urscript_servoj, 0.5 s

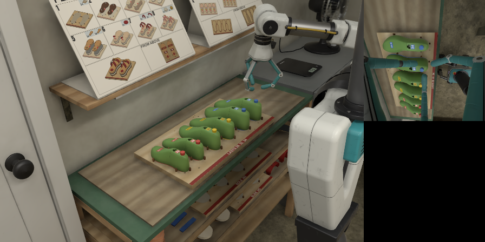R joints 79 83 -66 123 91 -96 -112, 467 -439 165, 7 0 -100, -87 49 -6, 36, tips 0 -25 167, 21 12 168, -21 12 168. Torso joints 319. Base. Camera -148 606 785, 59 -61 -53, -74 -67 -5
servoj([1.3738, 1.4551, -1.1557, 2.1479, 1.5851, -1.6693, -1.9462])
rq_move(203)
set_thumb([0.000, -0.025, 0.167])
set_index([0.021, 0.012, 0.168])
set_middle([-0.021, 0.012, 0.168])
set_torso([0.319])
set_base([0.000, 0.000, 0.0000])

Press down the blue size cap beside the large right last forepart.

servoj([1.4221, 1.4717, -1.0913, 2.2875, 1.6303, -1.6960, -1.8203])
rq_move(114)
set_thumb([0.000, -0.058, 0.199])
set_index([0.050, 0.029, 0.199])
set_middle([-0.050, 0.030, 0.199])
set_base([0.000, 0.000, -0.0001])
